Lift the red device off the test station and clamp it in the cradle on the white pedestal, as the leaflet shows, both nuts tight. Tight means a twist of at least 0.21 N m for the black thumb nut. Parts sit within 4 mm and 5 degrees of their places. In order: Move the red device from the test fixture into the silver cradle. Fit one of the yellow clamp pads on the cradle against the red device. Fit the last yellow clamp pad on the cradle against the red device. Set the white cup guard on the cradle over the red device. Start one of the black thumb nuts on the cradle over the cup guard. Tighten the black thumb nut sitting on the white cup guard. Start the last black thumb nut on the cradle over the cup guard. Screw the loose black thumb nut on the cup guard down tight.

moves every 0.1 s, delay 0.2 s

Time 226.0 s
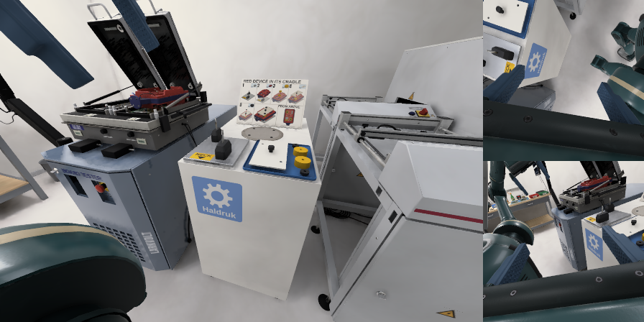C530 R558512263420507560560498580110e617582226 L466500303537590524486531406110e392498270 E529529

hold
R500498500 L500498500
R500493500e500493500 L500493500e500493500
R500486500e499486500 L500486500e499485500
R500479500e499480500 L500479500e500479500
R500475500e502474501 L500474500e501476500
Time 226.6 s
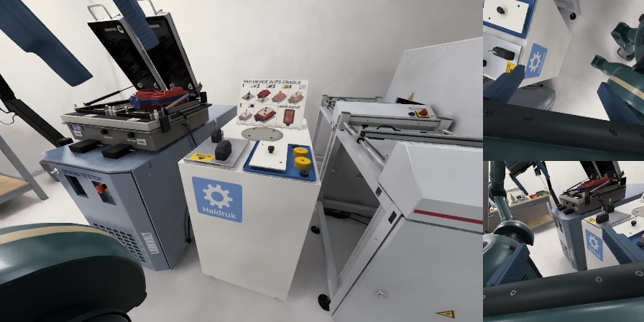C530 R558512263420507560560498580110e617582226 L466499303537590524486531406110e392498270 E529529

R500473500e503472501 L500473500e502475499
R500475500e502474500 L500475500e501476499
R500477500e500477500 L500478500e500478500
R500479500e499479500 L500479500e500479500
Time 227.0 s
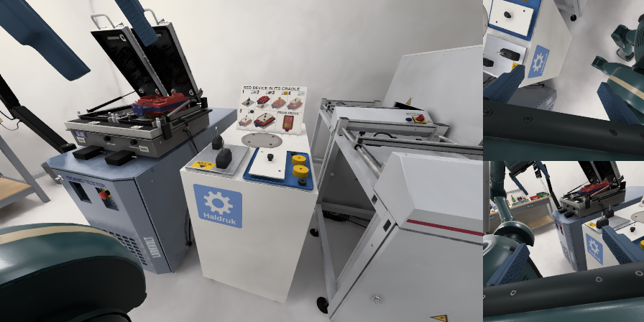C530 R558510263420507560560498580110e618580227 L466498303537590524486531406110e393497269 E529529

R500480500e499480500 L500480500e500480500
R500479500e500479500 L500479500e500479500
R500479500e500479500 L500479500e500479500
R500480500e500480500 L500480500e500479500
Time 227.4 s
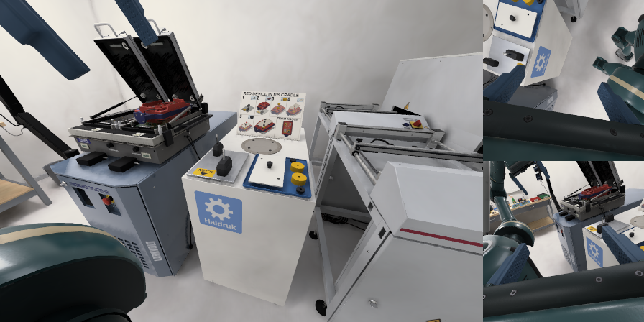C530 R558511263420507560560498580110e618582227 L466498303537590524486531406110e393498269 E529529

R500481500e500481500 L500481500e500480500
R500482500e499482499 L500482500e499481500
R500486500e497487498 L500486500e497483502
R500493500 L500493500
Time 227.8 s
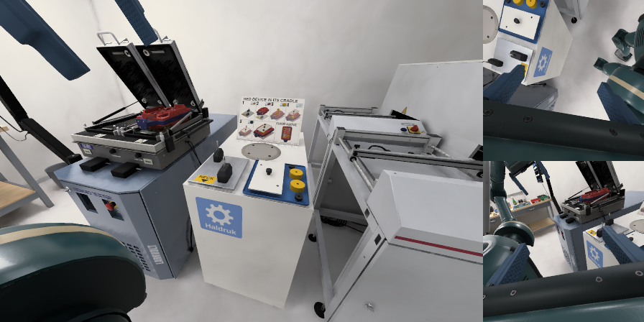C530 R558511263420507560560498580110e618582227 L466498303537590524486531406110e393498269 E529529

hold
hold
hold
hold
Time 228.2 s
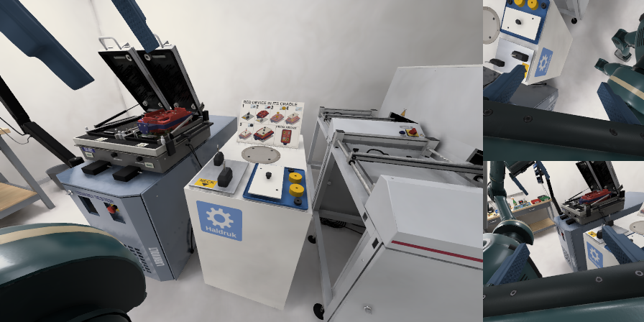C530 R558512263420507560560498580110e617583226 L466500303537590524486531406110e392498270 E529529

R507506510497507499460
R514514521493514499460
R520521530490520498460
R525524535488525498460
R527526537487527498460e509489479
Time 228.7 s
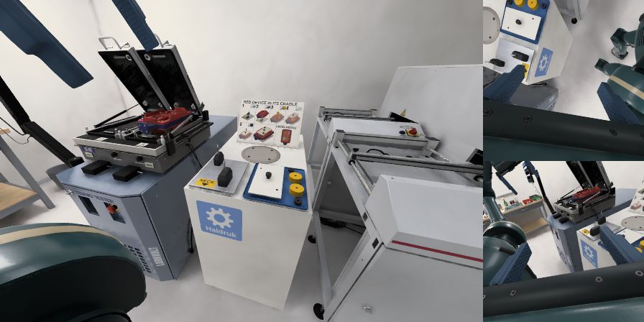C530 R561515268426510567567501574099e618582223 L466499303537590524486531406110e392498270 E529529

R528527536487527498460e508486485
R528527536487527497460e509482492
R529527535487527497463e509480500
R529526534487527498500e507480509
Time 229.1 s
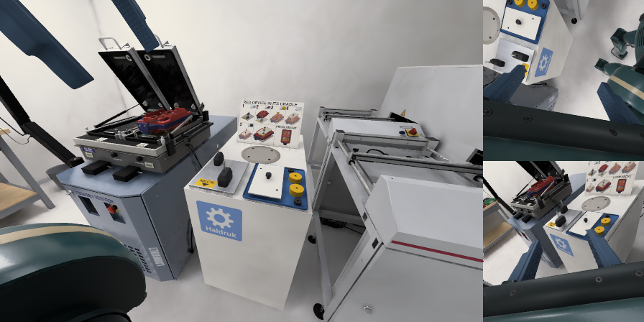C530 R571526283455526586589509544063e621579214 L466500303537590524486531406110e392498270 E529529

R529526534487527498500e504481518
R528526533487528497500e500483528
R528526532487528497500
R527525531487527497500
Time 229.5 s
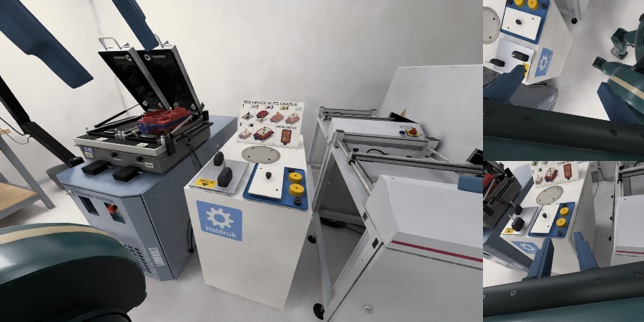C530 R585538300495546589599510500026e624570221 L466500303537590524486531406110e392498270 E529529

R525525529487526498500e496480530
R521520524490521498500e498476521
R516514517493516498500e499480514
R508507509496509499500e499488509
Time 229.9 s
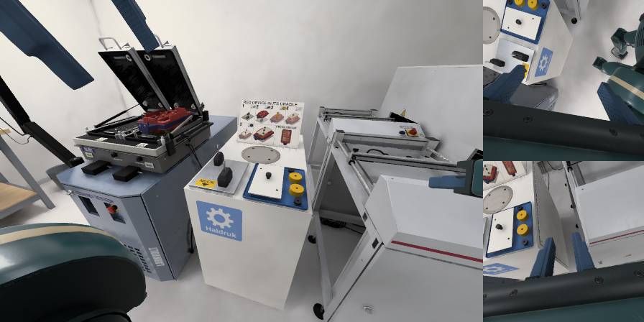C530 R596549312529561574592503461026e622562232 L466500303537590524486531406110e392498270 E529529

hold
R500500500
hold
hold
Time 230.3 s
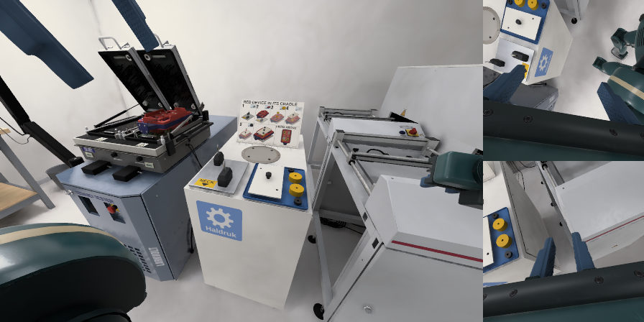C530 R599552316537564567587500451026e622559235 L466499303537590524486531406110e392498270 E529529

L499500502500499500500
L496501506499497498500
L491503512499493496500
L485506518498489495500
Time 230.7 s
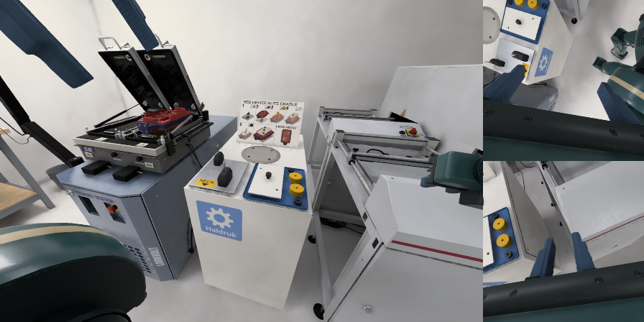C530 R599552316537564567588500452026e622559235 L466500304537590524487531406110e392498270 E529529

L481510524497486494500
L478513529496483492500
L476517534495481491500
L476522538494479491500
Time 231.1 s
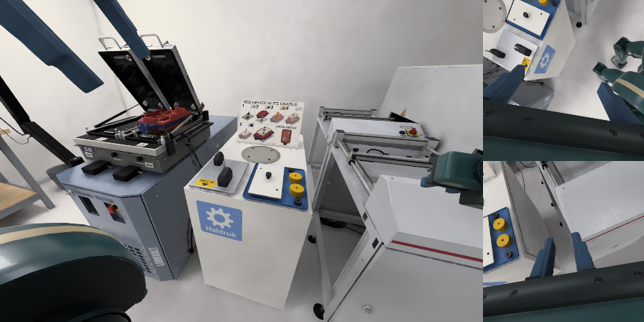C530 R599552316537564567588500452026e622559235 L460503312540588527506527404110e387506273 E529529

L478529541493477490500
L481534543492477490500
L487539544491477491500e494541526
L495544544491478492500e499541530
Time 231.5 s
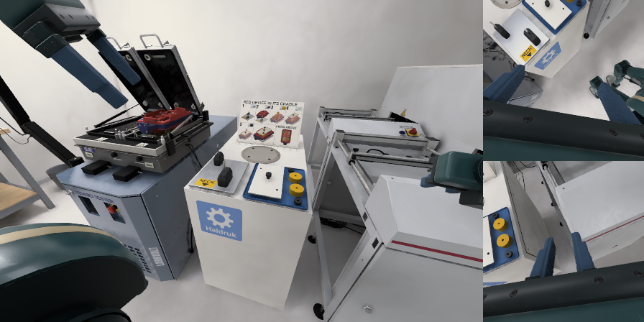C530 R599552316537564567588500452026e622559235 L450513328543584532539515409110e382521280 E529529

L505546543491479493500e505539533
L516546541492481494500e511536537
L526545538493482496500e517536539
Re500499501 L537542533495484497500e523531541
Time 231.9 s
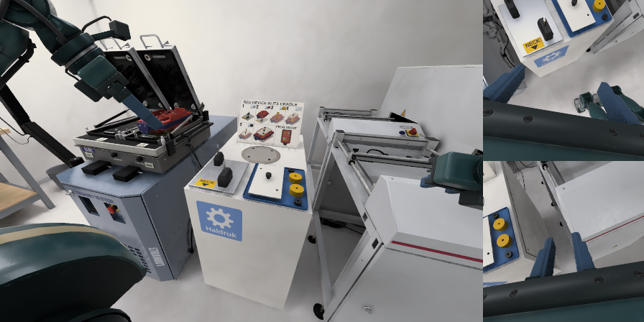C530 R599552316537564567588500452026e622559235 L449531346543583534565497424110e383538294 E529529

L545537528497486498500e528526541
L552529523500489499500e533518540
L557524517502490499500e536512537
L560517511505492499500e538507534
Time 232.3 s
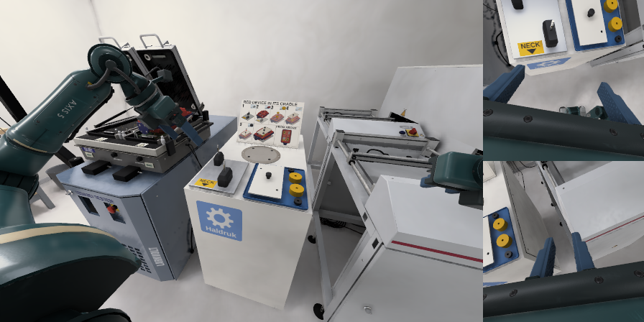C530 R599552316537564567588500452026e622559234 L466548360539584538580489441110e395549311 E529529

L560511506507493499500e540500531
L558505502509495499500e539496527
L555501498510496499500e537493523
L550498494510497498500e535492519
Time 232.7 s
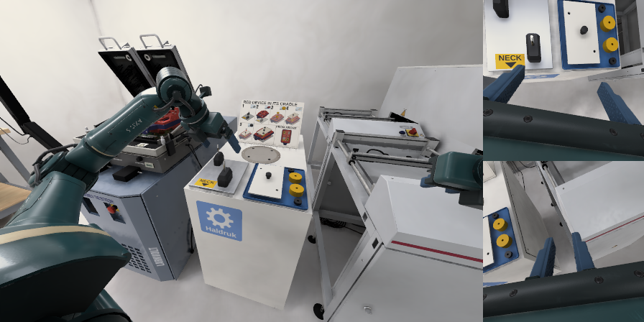C530 R599552316537564567588500452026e622559235 L491555364535581548586493450110e411550325 E529529

L545496492510498498500e532490516
L538496491510499498500e529490512
L532495492509500497500e522492508
L525496492507501497500e517492505
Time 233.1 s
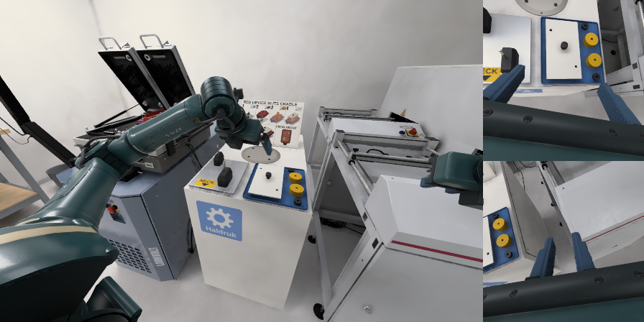C530 R599551316537564567588500452026e622559235 L511553361534572560588498452110e426545332 E529529

L518497494505501498500e514492503
L512497496503500499500
hold
hold
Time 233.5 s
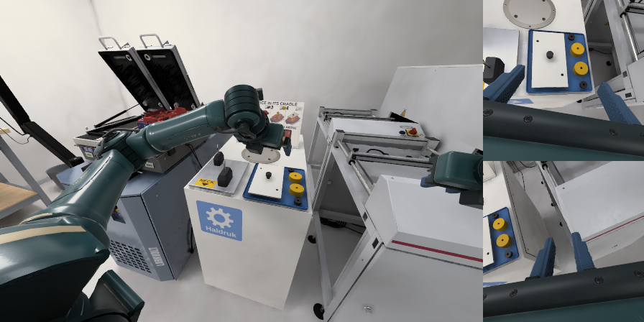C530 R599551316537564567588500452026e622559235 L521551358537565567588500452110e432542334 E529529

hold
hold
hold
hold
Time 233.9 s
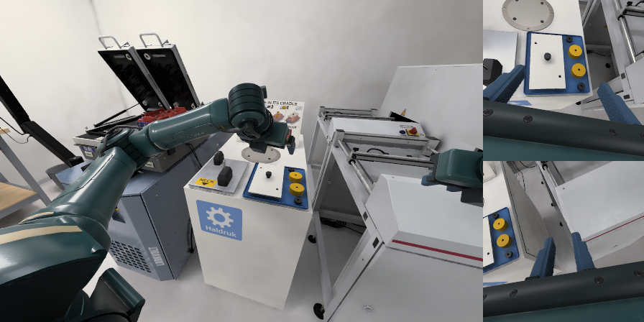C530 R599551316537564567588500452026e622558235 L522551358537565567588500452110e432542334 E529529

B500502500
B500504501
B501506501
L500500500 B501508501
B501510501
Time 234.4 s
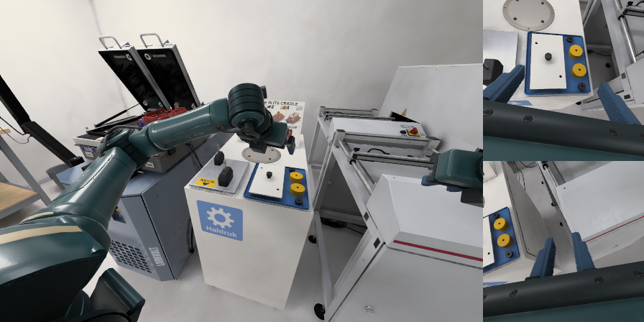C530 R599551316537564567588500452026e622558235 L522551358537565567588500452110e432542334 E529529

B501511502
B501513503
B501515503
B502517503
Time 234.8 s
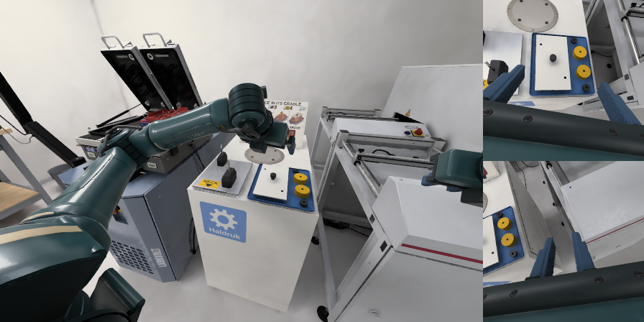C530 R599551316537564567588500452026e622558235 L522551358537565567588500452110e432542334 E529529

B502519503
B502521503
B502523503
B502524504
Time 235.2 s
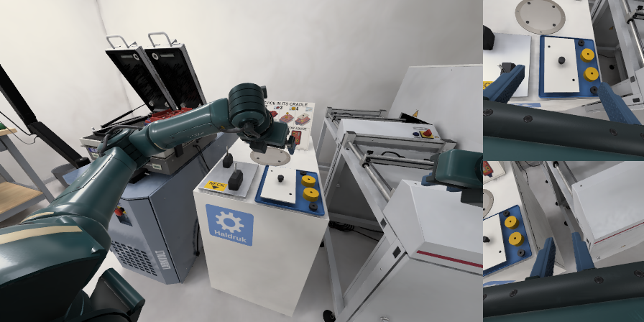C530 R599551316537564567588500452026e622558235 L522551358537565567588500452110e432542334 E529529

B503525505
B503527505
B503528505
B502530505
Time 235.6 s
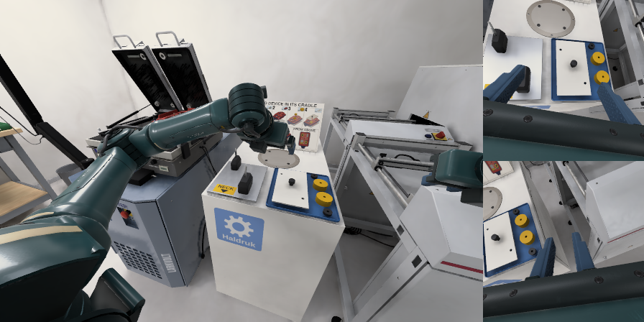C530 R599551316537564567588500452026e622558235 L522551358537565567588500452110e432542334 E529529

B503531505
B503533505
B503534505
B503535506
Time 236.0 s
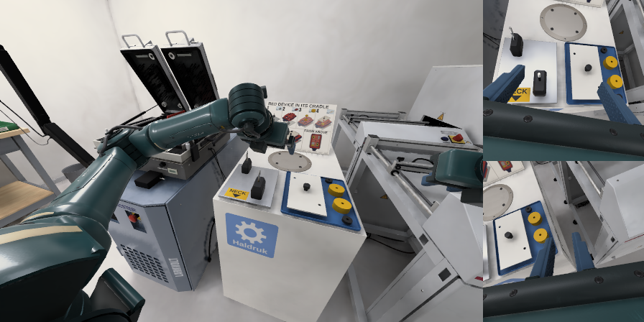C530 R599551316537564567588500452026e622558235 L522551358537565567588500452110e432542334 E529529

B504535506
B504537506
B503538506
B503539507
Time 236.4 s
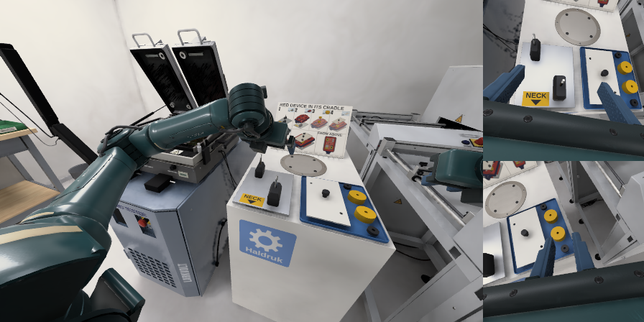C530 R599551316537564567588500452026e622558235 L522551358537565567588500452110e432542334 E529529

B504539507
B504540506
B504540506
B504541507
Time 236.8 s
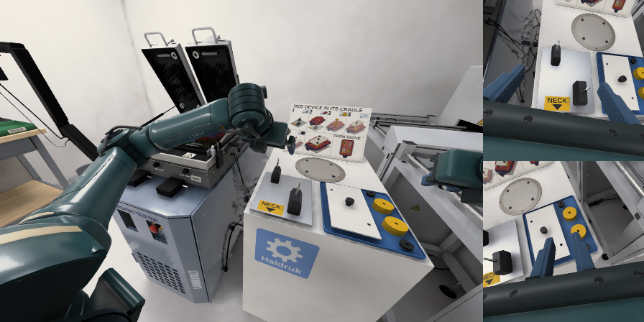C530 R599551316537564567588500452026e622558235 L522551358537565567588500452110e432542334 E529529

B504542507
B504542507
B504542507
B503542507
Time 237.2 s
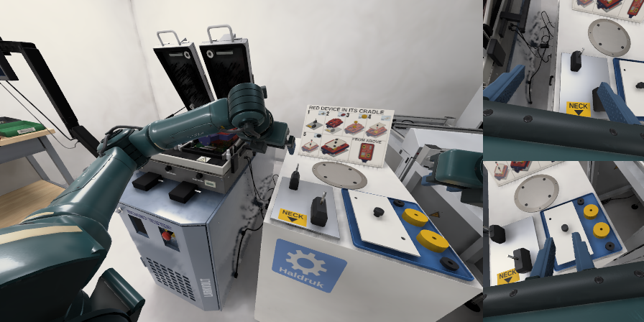C530 R599551316537564567588500452026e622558235 L522551358537565567588500452110e432542334 E529529

B503542507
B504542507
B504542507
B504542507
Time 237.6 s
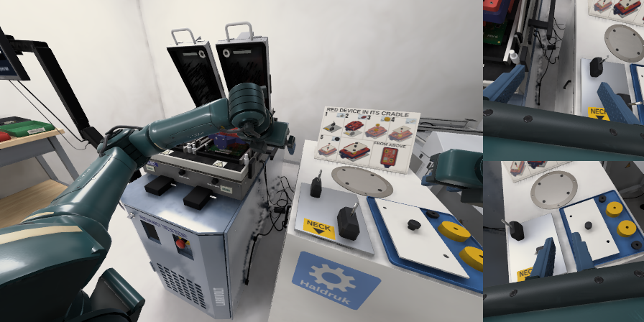C530 R599551316537564567588500452026e622558235 L522551358537565567588500452110e432542334 E529529

B504541507
B504541507
B504540507
B504540507
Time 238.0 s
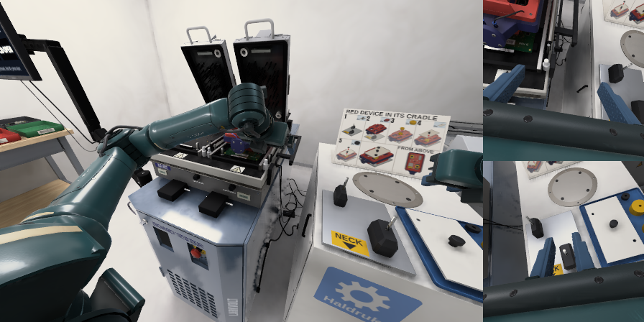C530 R599551316537564567588500452026e622558235 L522551358537565567588500452110e432542334 E529529

B503539506
B503538506
B503537506
B504537506
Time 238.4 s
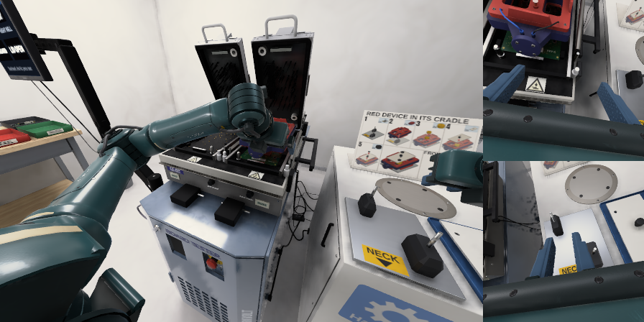C530 R599551316537564567588500452026e622558235 L522551358537565567588500452110e432542334 E529529

B504536506
B503535506
B503533506
B503532505
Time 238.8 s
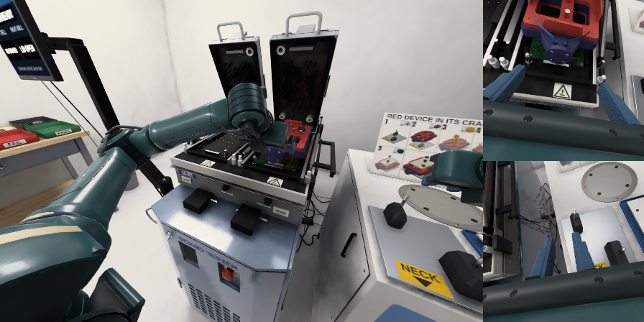C530 R599551316537564567588500452026e622558235 L522551358537565567588500452110e432542334 E529529

B503530505
B503529505
B503528505
B502527504
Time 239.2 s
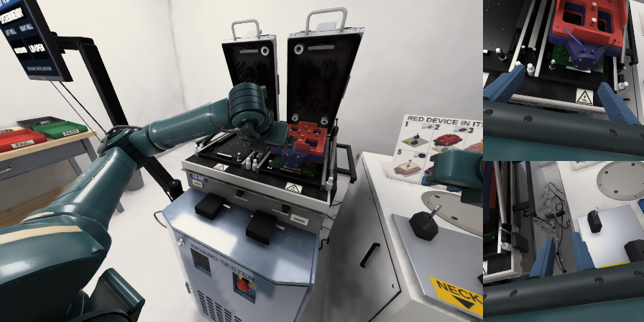C530 R599551316537564567588500452026e622558235 L522551358537565567588500452110e432542334 E529529

B502525504
B502523504
B502522504
B502520503
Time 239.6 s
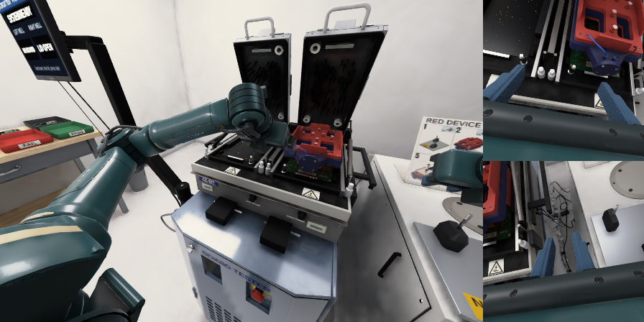C530 R599551316537564567588500452026e622558235 L522551358537565567588500452110e432542334 E529529

B502518503
B502516503
B501515503
B501513502
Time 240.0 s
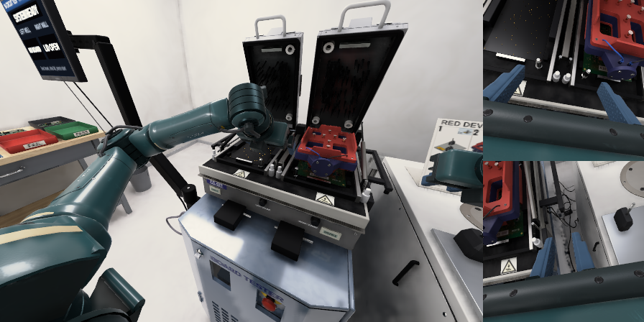C530 R599551316537564567588500452026e623558234 L522551358537565567588500452110e433542333 E529529

B501511501
B501509501
B501507501
B501505501
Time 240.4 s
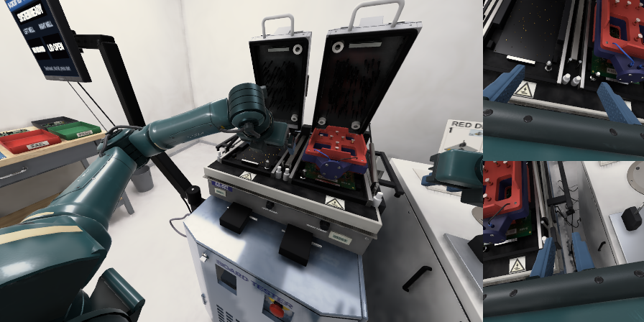C530 R599551316537564567588500452026e622558235 L522551358537565567588500452110e432542334 E529529

B500503501
hold
hold
hold
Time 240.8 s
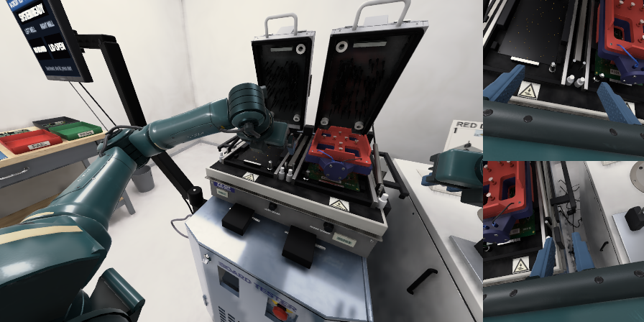C530 R599551316537564567588500452026e622558235 L522551358537565567588500452110e432542334 E529529

hold
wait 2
R502499515e500491504 L512499509500500500460
R505499531e496487513 L525499520500500500460
R508499544e490489523 L536499529500500500460
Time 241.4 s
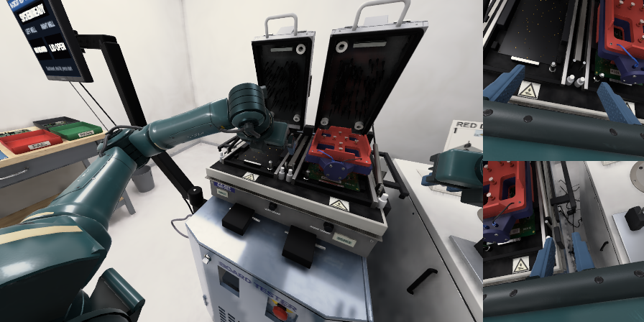C530 R599551316537564567588500452026e622557236 L522551358537565567588500452110e434542334 E529529

R508498551 L541499532500500500460
R508497554 L543498533500500500460
R508497554 L543497534501500500460
R509497554501499500500 L543497534501499500460
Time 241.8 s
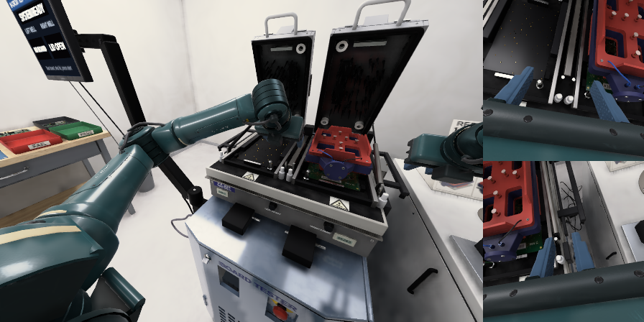C530 R602549335537565567587500452026e616553247 L538550370537565566588500452077e449541336 E529529

R509497553 L543497534501499499463
R508497553 L544497533
R507498552 L542497533
R506498544 L535497528
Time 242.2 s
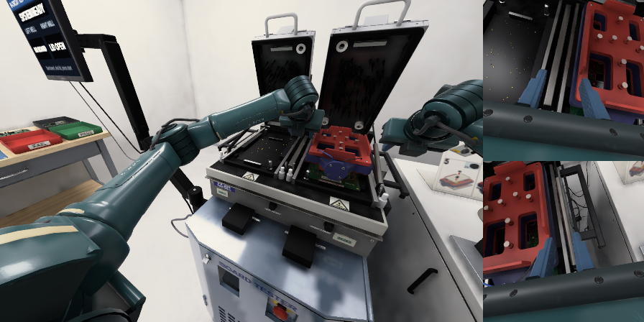C530 R605548358536565567588501452026e606547260 L556549384536565567588500453041e469538334 E529529

R505498533 L526498521
R503498518 L514498511
R501499507500499499500 L505499504
hold
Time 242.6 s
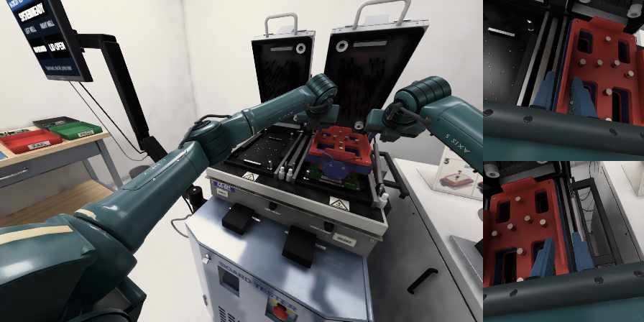C530 R608548374536565567588501452026e594542269 L569549395536565567588500453026e484535329 E529529

hold
R500508506 L504508505500501500500
R501515512 L507517509
R503518513500501500500 L508520511500501500500
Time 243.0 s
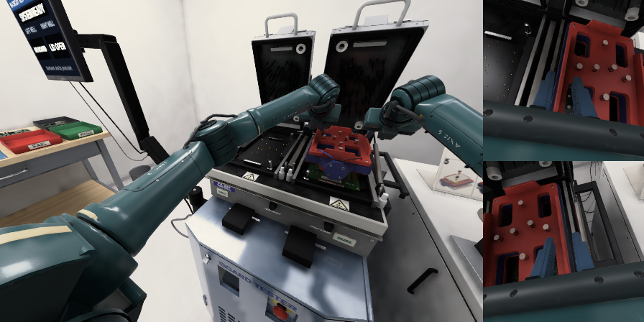C530 R608547375536564567588500453026e593542269 L570549395536565567588500453026e485536328 E529529

R504516510 L505517510
R504514508 L505515507
R503513507 L504513507
R502509504 L502509505
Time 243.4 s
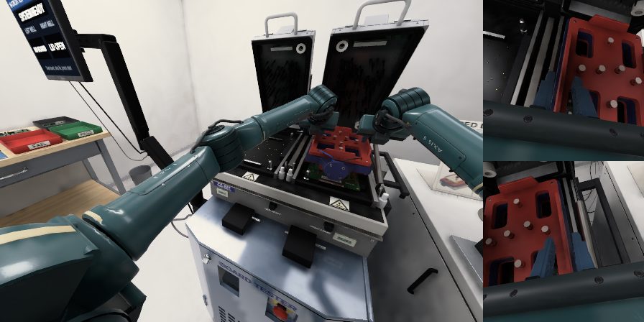C530 R609555380537564567588500452026e589543272 L573556400537565567587500452026e489539327 E529529

hold
hold
hold
R500500500500500500474 L500500500500500500474
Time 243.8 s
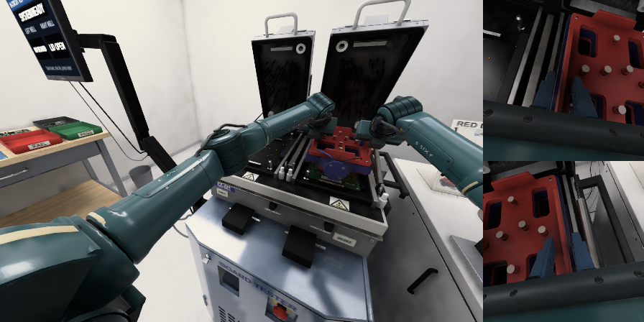C530 R610557381537564567588500452026e588543272 L574560401537565567587500451026e490539326 E529529

hold
hold
hold
hold
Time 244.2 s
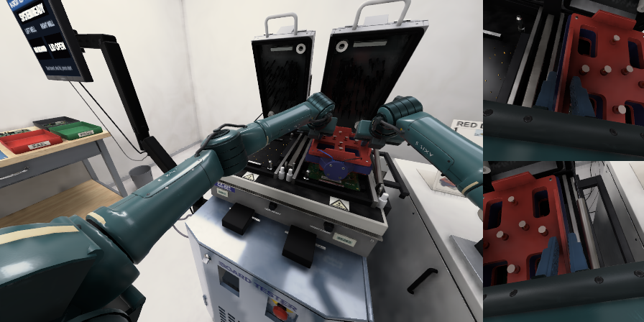C530 R610557381537564567588500452007e588543272 L574560401537565567587500451013e490539326 E529529

hold
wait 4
R500498500 L501498500
R500490500 L501490499
R499480498 L500480497
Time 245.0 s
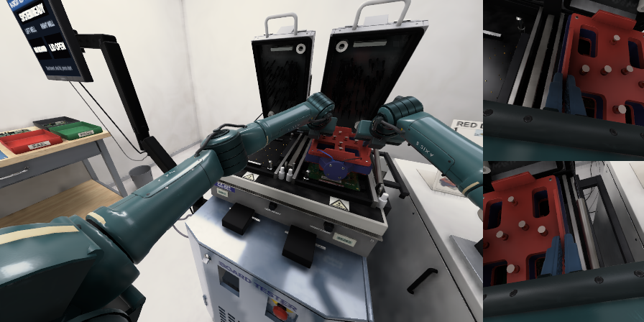C530 R610557381537564567588500452006e588543272 L574560401537565567587500451006e490539326 E529529

R494473491 L495473491
R489473483 L490473482
R483479473 L485479471
R478484463 L480484462
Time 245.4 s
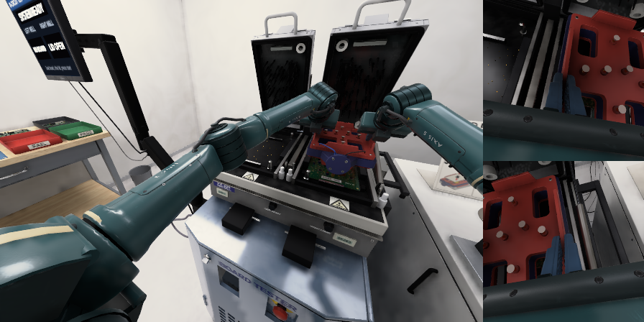C530 R608549378537565567588500452006e591540271 L572551398537565566587500451006e487536327 E529529

R475486457 L477486456
R473486455 L475486454
R473486455 L475486454
R474486456e515507486 L476486454
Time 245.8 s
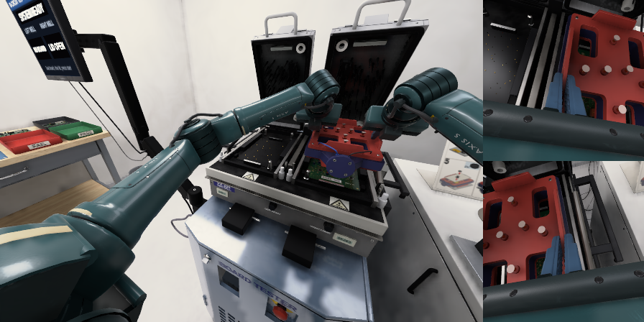C530 R599543361537564567588500452006e603543262 L562545381537565567587500452006e472536333 E529529

R474486456e513502487 L476486454
R474486456e514491485 L476486455
R477487462e513485485 L479488460
R481489470e509481488 L484490468
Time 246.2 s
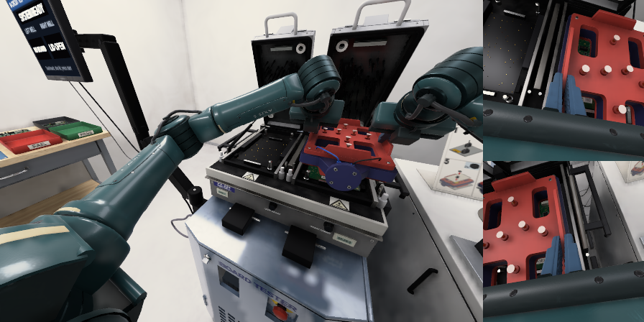C530 R588538342537564567588500452006e609543256 L552540362537565567587500452006e462534335 E529529

R489494483e506488492 L491494481
R495497494e503495496
hold
hold
